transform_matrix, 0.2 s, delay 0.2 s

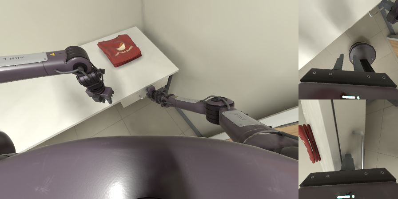R 607 17 755, 66 42 -62, -52 -33 -79, 0. L 397 234 974, 0 1 -100, -18 -98 -1, 29. Base. Head 0 62. Camera 118 1 1521, 47 0 -88, 0 -100 0
right matrix: 0.535 -0.524 0.662 0.607 -0.845 -0.328 0.423 0.017 -0.004 -0.786 -0.618 0.755; gripper: 0.000
left matrix: 0.984 -0.180 0.002 0.397 -0.180 -0.984 0.006 0.234 0.001 -0.007 -1.000 0.974; gripper: 0.029
base: 0.000 0.000 0.000
head: 0.001 1.081

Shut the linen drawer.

right matrix: 0.536 -0.523 0.663 0.615 -0.844 -0.328 0.424 0.021 -0.004 -0.787 -0.617 0.754
left matrix: 0.984 -0.180 0.002 0.397 -0.180 -0.984 0.007 0.233 0.000 -0.007 -1.000 0.974
base: 0.000 0.000 -0.001
